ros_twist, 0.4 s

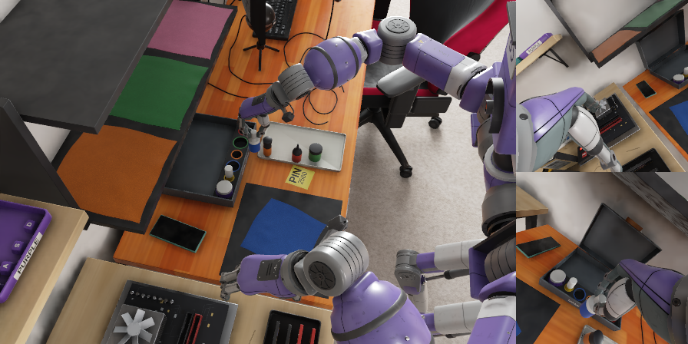R 645 -183 170, -1 0 -100, 100 0 -1, 10, tips 15 34 124, 24 59 125, 6 58 125, -10 43 56. L 509 315 361, 0 0 -100, -100 0 0, 96, tips 15 12 123, 21 -106 124, 4 -106 125, -13 -107 122. Base. Camera 447 596 1128, 14 -56 -82, -97 -22 -1

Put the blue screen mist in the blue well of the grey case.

right_twist: {linear: {x: 0.128, y: 0.051, z: -0.062}, angular: {x: 0.00, y: 0.00, z: 0.00}}
right_gripper: {position: 0.000}
right_thumb: {thumb_x: 0.000, thumb_y: 0.000, thumb_z: 0.000}
right_index: {index_x: 0.000, index_y: 0.000, index_z: 0.000}
right_middle: {middle_x: 0.000, middle_y: 0.000, middle_z: 0.000}
right_ring: {ring_x: 0.000, ring_y: 0.000, ring_z: 0.000}
left_twist: {linear: {x: 0.000, y: 0.000, z: 0.000}, angular: {x: 0.00, y: 0.00, z: 0.00}}
left_gripper: {position: 0.096}
left_thumb: {thumb_x: 0.000, thumb_y: 0.000, thumb_z: 0.000}
left_index: {index_x: 0.000, index_y: 0.000, index_z: 0.000}
left_middle: {middle_x: 0.000, middle_y: 0.000, middle_z: 0.000}
left_ring: {ring_x: 0.000, ring_y: 0.000, ring_z: 0.000}
cmd_vel: {linear: {x: 0.000, y: 0.000}, angular: {z: 0.000}}
